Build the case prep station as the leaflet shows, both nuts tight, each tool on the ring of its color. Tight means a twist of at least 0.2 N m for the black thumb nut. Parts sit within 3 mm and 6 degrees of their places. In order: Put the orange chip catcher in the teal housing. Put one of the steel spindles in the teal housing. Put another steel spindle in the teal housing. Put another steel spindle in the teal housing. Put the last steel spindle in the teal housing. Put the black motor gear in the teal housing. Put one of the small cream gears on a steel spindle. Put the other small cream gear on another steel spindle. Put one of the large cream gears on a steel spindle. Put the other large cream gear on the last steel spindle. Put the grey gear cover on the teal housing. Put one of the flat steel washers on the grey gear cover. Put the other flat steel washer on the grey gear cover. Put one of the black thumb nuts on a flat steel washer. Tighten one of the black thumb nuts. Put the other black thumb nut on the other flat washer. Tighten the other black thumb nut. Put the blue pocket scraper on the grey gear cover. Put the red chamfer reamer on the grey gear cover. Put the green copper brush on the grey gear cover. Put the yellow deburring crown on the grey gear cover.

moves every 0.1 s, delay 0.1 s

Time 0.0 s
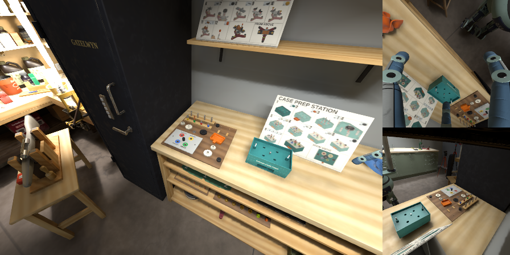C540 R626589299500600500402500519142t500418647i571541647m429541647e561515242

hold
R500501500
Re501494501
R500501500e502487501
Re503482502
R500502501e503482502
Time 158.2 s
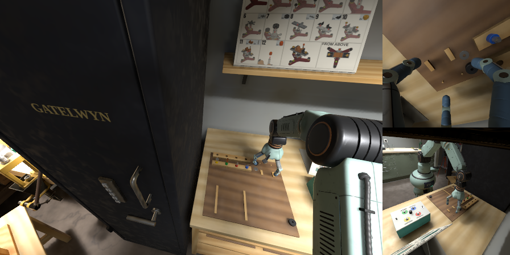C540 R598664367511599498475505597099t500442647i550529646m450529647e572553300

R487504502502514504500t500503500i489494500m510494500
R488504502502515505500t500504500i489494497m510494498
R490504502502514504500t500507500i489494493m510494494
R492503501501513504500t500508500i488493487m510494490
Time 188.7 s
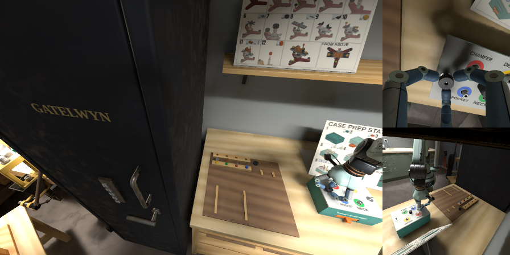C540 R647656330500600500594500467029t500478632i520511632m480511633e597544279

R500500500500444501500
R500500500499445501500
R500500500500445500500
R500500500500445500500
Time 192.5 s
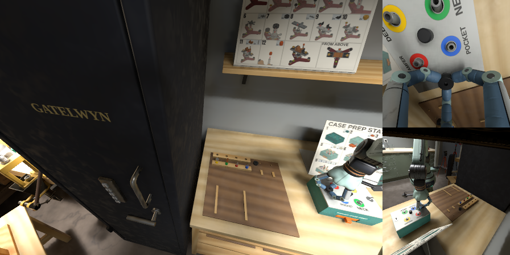C540 R647656330500600500408500461021t500481632i516509632m484510632e597544279

R500500500500555500500i494497497
R500499500500555500500t500504498i493497496m506495496
R500500500500555500500t500505497i492496495m507495495
R500500500500556500500
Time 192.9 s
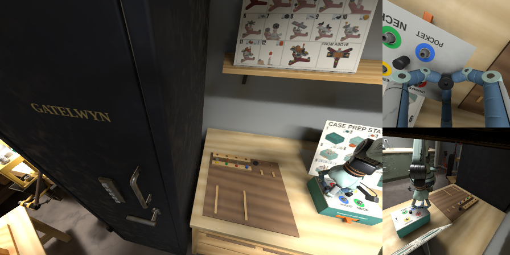C540 R646657330500600500413500549021t500481632i516509632m484510632e597544279

R500499500500556500500
R500499500500555500500
R500500500500555500500
R500499500500556500500
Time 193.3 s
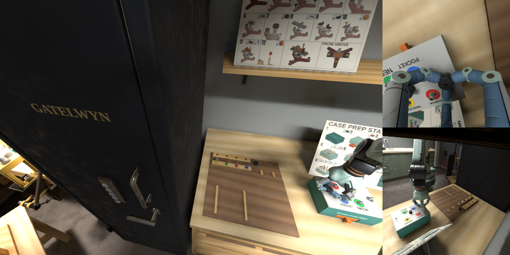C540 R646657330500600500468500595021t500481632i516509632m485510632e597544279

R500499500500555500500
R500500499500555500500
R500499499500556500500
R500499500500556499500
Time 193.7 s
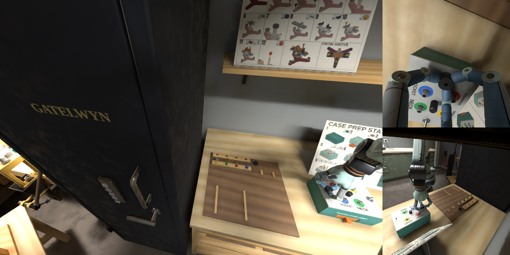C540 R647657330500600500548500588020t500482632i516509632m485510632e597544279

R500499500500555499500
R500499500501555500500
R500500500501555500500
R500499500500555500500
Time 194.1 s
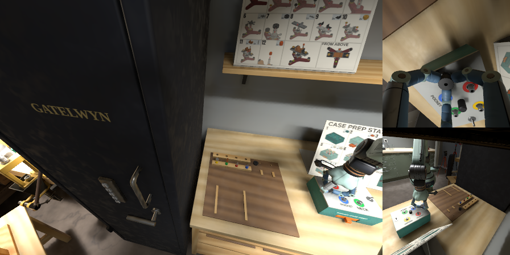C540 R647657330500600500597500524020t500481632i516509632m485510632e597544279

R499499500500555500500
R499499500500555500500t500505497i492497496m507494496
R500499500500556500500
R500500500500556500500
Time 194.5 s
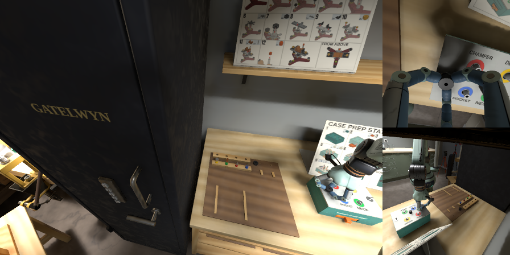C540 R647657330500600500583500445020t500482632i516509632m485510632e597544279

R500500500500555499500
R500499500500555499500
R499499500500555500500
R500500500500555500500
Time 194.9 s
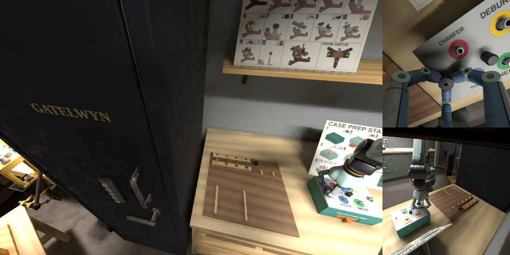C540 R647657330500600500505500400020t500481632i516510632m484509632e597544279

R500500500500555500500
R500499501500544500500
R500499500500521500500
Rt500504497i494497496m505495495
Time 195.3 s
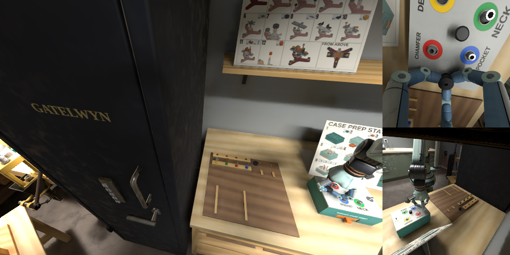C540 R647657330500600500448500414020t500481632i516510632m484509632e597544279

Rt500504498i495497497m505495496
R500500501500500500500t500503498i495498497m504496496
Rm504496497
hold
Rt500502499i497499499m502498499
Rt500500501i500499500m501500500
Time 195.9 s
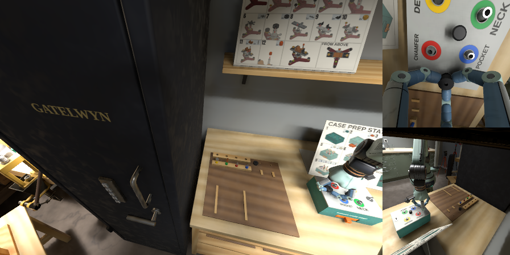C540 R647657330500600500448500415022t500481632i517510633m484510633e597544279

Rt500498500i502501500m498501500
R500500500t500496500i503501500m497501500
hold
Rt500498500
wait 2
R500500500500488500500
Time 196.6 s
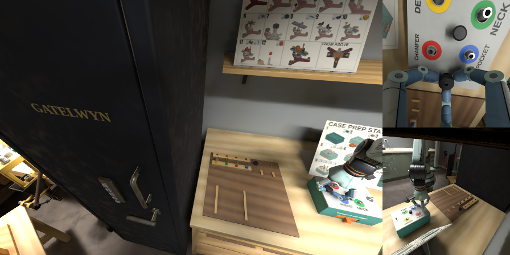C540 R647657330500600500448500415028t500477632i519511633m481511633e597544279

R500500500500466500500
R500500500500450500500
R500500500500445500500t500500501
R500500500500445500500
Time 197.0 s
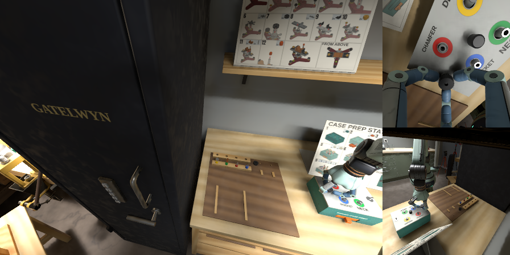C540 R647657330500600500489500401028t500477632i519511633m481511633e597544279

R500500500500445500500
R500500500500445500500
R500500500500444500500
R500500500500444500500
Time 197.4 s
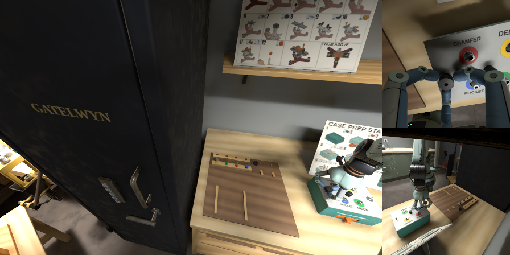C540 R647657330500600500565500424028t500477633i519511633m481511633e597544279

R500500500500444500500
R500499500500445500500
R500499500499445500500
R500500500499445500500
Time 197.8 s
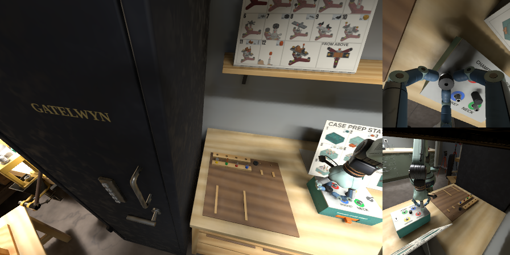C540 R647656330500600500600500508028t500477633i519511633m481511633e597544279

R500501500500445501500
R500500500500445501500
R500500500500445500500
R500500500500445500500
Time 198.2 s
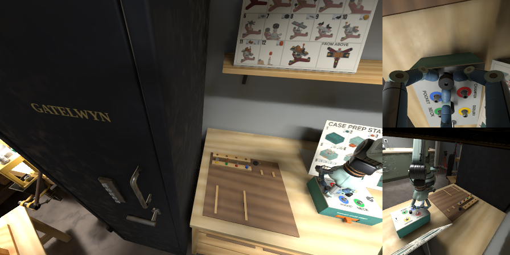C540 R647657330500600500570500572028t500477633i519511633m481511633e597544279

R500500500500445500500
R500500500500444500500
R500500500500444500500
R500500500500445500500
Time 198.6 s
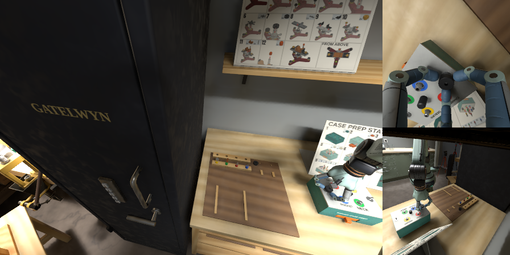C540 R647657330500600500494500600028t500477633i519511633m481511633e597544279

R500500500500445500500
R500500500500445500500
R500500500500445500500
R500500500500445500500
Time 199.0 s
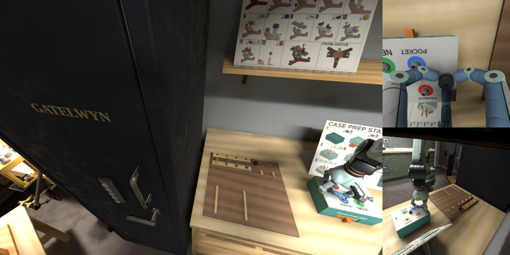C540 R647657330500600500422500563028t500477633i519511633m481511633e597544279

R500500500500444500500
R500500500500445499500
R500500500500445499500
R500500500500457500500
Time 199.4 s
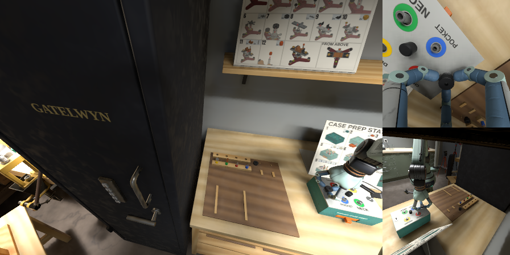C540 R647657330500600500401500486028t500477633i519511633m481511633e597544279

R500500500500478500500
hold
hold
Rt500505500i496498500m504498500
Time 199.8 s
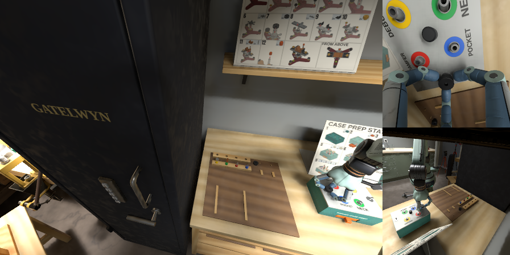C540 R647657330500600500414500448028t500477633i519511633m481511633e597544279

hold
Rt500505500i496498500m504498500
Rt500500499i499500499m500500499
Rt500502497i496498497m504498497
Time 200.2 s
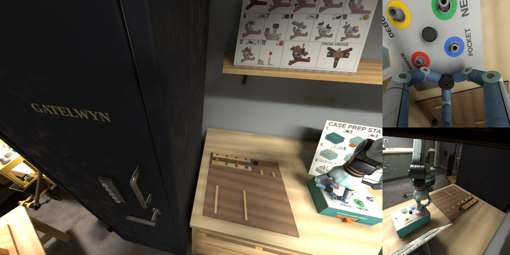C540 R647657330500600500414500449023t500480633i517510633m483510633e597544279

Rt500505496i493496495m507496495
R500500500500504500500t500507496i491494494m509494494
R500499500500523500500i492495495
R500499500500544500500m508495495
R500499500500554500500
